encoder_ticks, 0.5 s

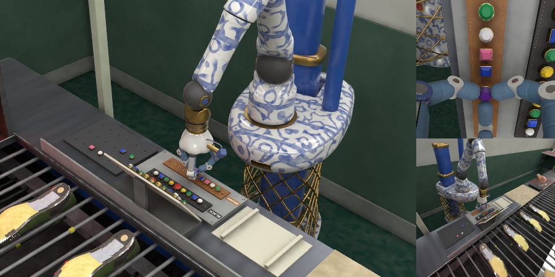R joints -8 20 -28 134 16 30 16, 367 -103 24, -2 -2 -100, 67 -74 1, 15, tips 0 -16 132, 14 8 132, -13 7 132. Torso joints 465. Base. Camera 1563 471 1068, -75 -34 -57, -42 91 2
1960,2280,1733,3568,2228,2384,2224,15,0,-16,132,14,8,132,-13,7,132,465,0,0,2048

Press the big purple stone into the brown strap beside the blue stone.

1987,2317,1763,3571,2262,2346,2195,0,0,-6,125,2,-1,123,-2,-1,123,465,0,0,2048
